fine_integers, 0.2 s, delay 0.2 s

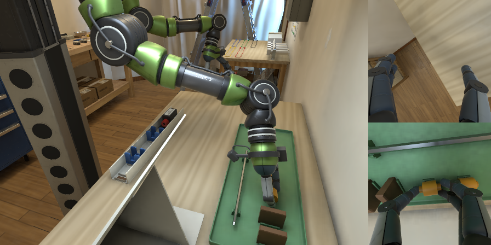R 557 -435 26, 26 -12 -96, 41 91 0, 37, tips 0 -28 145, 12 29 147, -12 24 146. L 562 232 104, 29 -9 -95, -84 -49 -22, 126, tips 0 75 145, 12 -74 147, -12 -74 147. Base. Camera 324 -798 454, 6 86 -50, 100 -8 -2
55731,-43475,2570,6026,27868,-962,3684,0,-2758,14510,1152,2891,14721,-1151,2381,14618,56238,23167,10423,-26099,15433,-4639,12610,0,7519,14543,1151,-7410,14652,-1152,-7410,14652,0,0,0

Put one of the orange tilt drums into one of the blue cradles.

55724,-43472,2555,6027,27869,-963,4574,0,-3172,14514,1151,3167,14667,-1151,3081,14624,56233,23161,10426,-26095,15430,-4653,12610,0,7519,14542,1152,-7410,14652,-1151,-7410,14652,3,5,1
